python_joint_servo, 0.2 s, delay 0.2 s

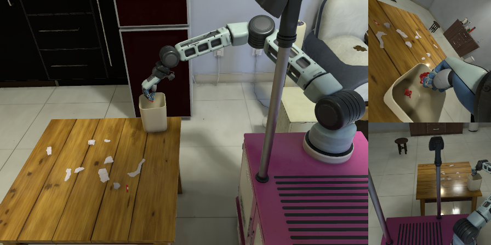R joints -30 67 73 82 -61 41 -6, 492 684 735, 1 1 -100, -35 94 0, 0, tips 12 36 105, 17 42 105, 4 40 106, -11 38 102, -23 40 92. Camera -687 468 1517, 78 4 -62, 2 -100 -4
arm.servo_j([-0.531, 1.169, 1.277, 1.425, -1.061, 0.716, -0.111])
arm.gripper.move(0.000)
arm.move_thumb(0.012, 0.036, 0.105)
arm.move_index(0.017, 0.042, 0.105)
arm.move_middle(0.004, 0.040, 0.106)
arm.move_ring(-0.011, 0.038, 0.102)
arm.move_little(-0.023, 0.040, 0.092)

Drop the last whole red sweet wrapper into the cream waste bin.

arm.servo_j([-0.513, 1.183, 1.270, 1.431, -1.069, 0.711, -0.120])
arm.move_thumb(0.014, 0.052, 0.099)
arm.move_index(0.016, 0.034, 0.102)
arm.move_middle(0.004, 0.035, 0.104)
arm.move_ring(-0.011, 0.039, 0.102)
arm.move_little(-0.024, 0.040, 0.092)
